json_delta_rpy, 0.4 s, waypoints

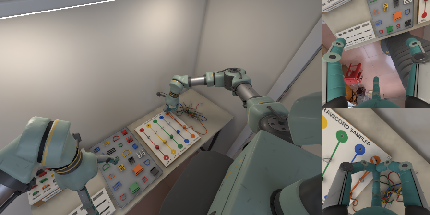R 534 -397 810, 18 8 -98, -8 -99 -9, 0, tips 0 -10 133, 8 3 131, -4 3 133. L 404 171 1071, 0 0 -100, 0 -100 0, 142, tips 0 82 147, 71 -41 147, -71 -41 147. Base. Camera 159 149 1537, 43 -54 -73, -78 -62 -1

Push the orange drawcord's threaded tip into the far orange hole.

{"right": {"position": {"x": -0.1, "y": 0.4, "z": -4.9}, "rotation": {"roll": -4.4, "pitch": 10.3, "yaw": -0.4}, "thumb": {"thumb_x": 0.0, "thumb_y": 2.8, "thumb_z": -1.9}, "index": {"index_x": -3.5, "index_y": -0.4, "index_z": -1.4}, "middle": {"middle_x": 4.8, "middle_y": -2.9, "middle_z": -3.5}}, "left": {"position": {"x": 1.6, "y": 0.5, "z": -0.8}, "rotation": {"roll": 0.0, "pitch": 0.1, "yaw": 0.0}}, "base": {"forward": -0.1, "left": -0.1, "turn_left": 0.0}}
